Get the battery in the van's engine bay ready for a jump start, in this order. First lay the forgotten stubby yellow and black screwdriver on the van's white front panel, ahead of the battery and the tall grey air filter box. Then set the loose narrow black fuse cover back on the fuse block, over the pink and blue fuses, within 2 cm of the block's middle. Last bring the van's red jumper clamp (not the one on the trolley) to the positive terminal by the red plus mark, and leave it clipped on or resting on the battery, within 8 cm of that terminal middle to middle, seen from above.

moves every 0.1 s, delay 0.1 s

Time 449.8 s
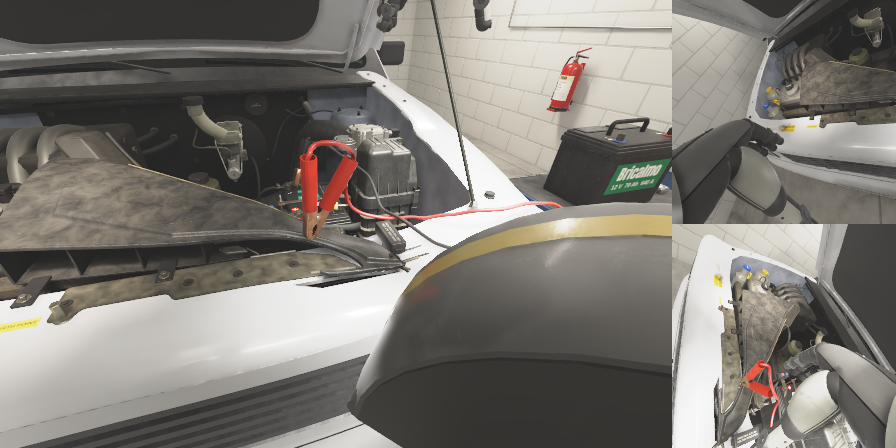C532 R524499344500600500412500548081t513490603i518589604m503590605r489590602l476588586e598500301 L463493271500600500588500452080t513510603i518411604m503411605r489410602l476412586e430475207

hold
R500503503500501500500t500503501i500497501m500496500r500496500l500497501e500505505
R501507509501502500500t500507501i500493501m500493500r500493500l500495503e500512512
R502513519501503501500t500510501i500490501m500490500r500490500l500493504e501515513
R503520529502505502500t500511500i500490500m500490500r500490500e502514510
R503525535502507502500t500506500i500496500m500498500r500494500l501495502
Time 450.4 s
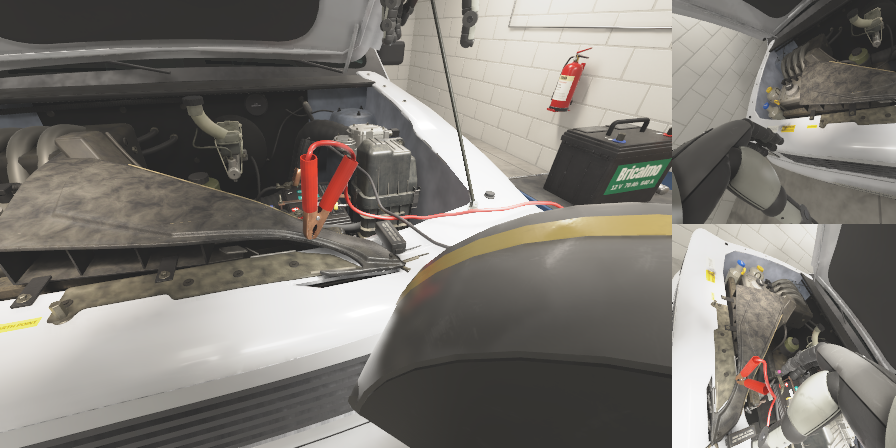C532 R524505352499600502415498552066t513500605i518578606m503579605r490579602l476581590e599506306 L463493271500600500588500452080t513510603i518411604m503411605r489410602l476412586e430475206

R503528538502508502500t500512500i500495500m500497500r500495500l501495502
R504529540503508502500t500502500i500499500r500499500l500501500
R504529541503508502500t500501500i500497500m500495500r500497500l500499500
R504528539503508502500t500506500i500497500m500498500l500497501
R503526536503508502500t501520498i500491500m500496500
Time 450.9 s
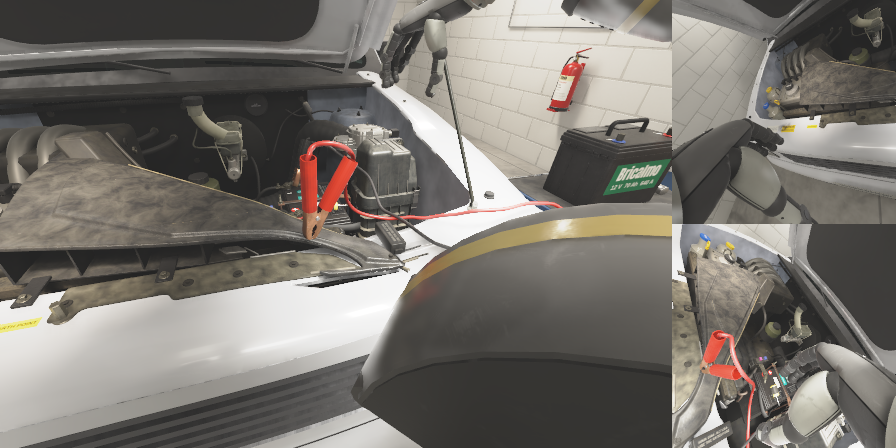C532 R526521375495600507424492564054t513508605i518573606m503575605r490574602l477575592e598512310 L463493271500600500588500452080t513510603i518411604m503411605r489410602l476412586e430475206

R503521528502506502500t500499500i500501500m500499500
R502514519502504501500t500492500i500502500m500499500
R501507511
hold
hold
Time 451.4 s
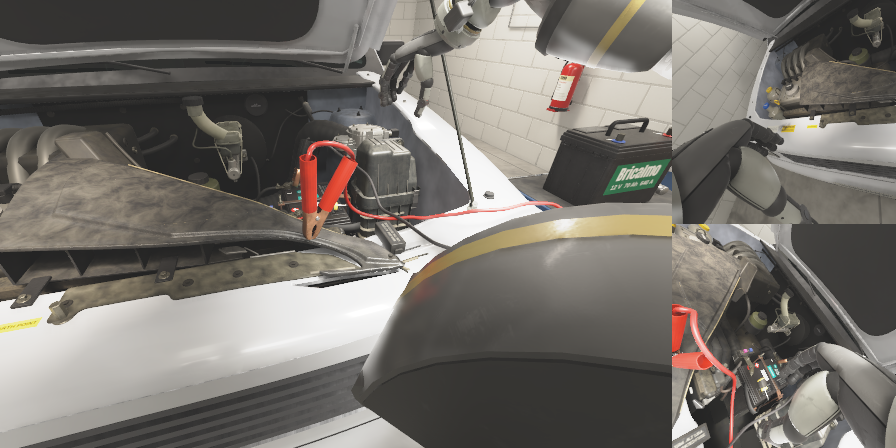C532 R526528384494599510429489569053t513507605i518572606m503573605r490573602l477573592e598514312 L463493271500600500588500452080t513510603i518411604m503411605r489410602l476412586e430475206

R500500499500501500500
R501499499 L499502500
Re498502498 L498506501e496505502
R500499500e495505498 L497510502500500499500e494509504
R499499500e493508498 L497513502499500499500e493511505
